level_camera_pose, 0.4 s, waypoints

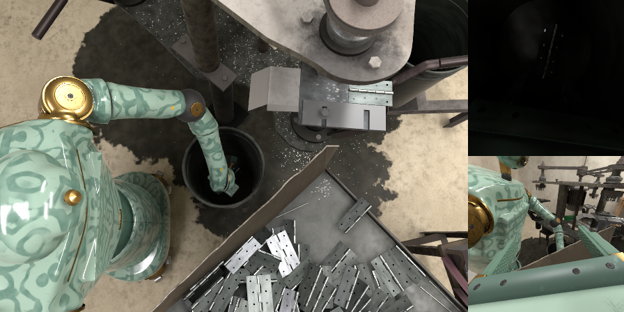R -149 706 -231, -13 6 99, 95 -29 14, 110. L -54 1325 180, 0 100 5, 78 3 -62, 62. Camera 1743, -1 98 22, 100 1 0
R463676192487506599595471514110 L486831295500600505578503438062

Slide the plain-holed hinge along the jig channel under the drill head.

R463677192487507599595471515110 L490807299498600503578503438062
